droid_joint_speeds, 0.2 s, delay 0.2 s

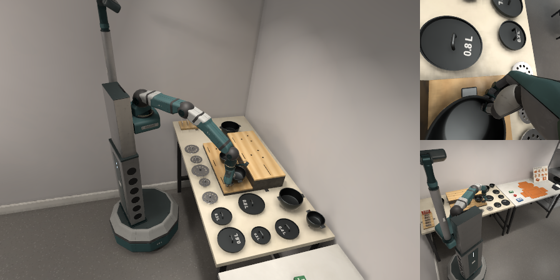R joints 65 78 45 58 89, 373 -588 51, 53 28 -80, -72 -34 -60, 3, tips 16 37 124, 24 54 126, 7 54 124. Torso joints 753. Base. Camera -432 -1439 1151, 48 67 -57, 84 -54 7

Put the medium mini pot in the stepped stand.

[0.01, -0.10, 0.09, 0.01, -0.01, 0.77, -0.001, -0.027, 0.001, 0.000, 0.015, 0.000, -0.002, 0.013, 0.001, 0.000, 0.000, 0.000, 0.00]
